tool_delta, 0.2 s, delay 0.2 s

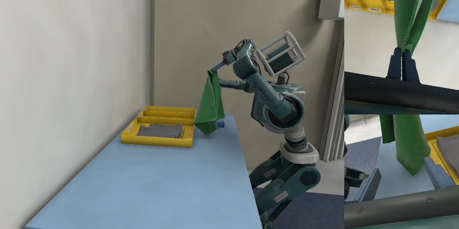R 266 347 1730, -13 31 -94, -99 -1 13, 79. L 235 147 1508, -77 59 25, -31 -1 -95, 4. Base. Camera 555, 1 26 96, 100 -2 0

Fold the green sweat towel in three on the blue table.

R499493498498507502500 L485499491501497501499 B500500500
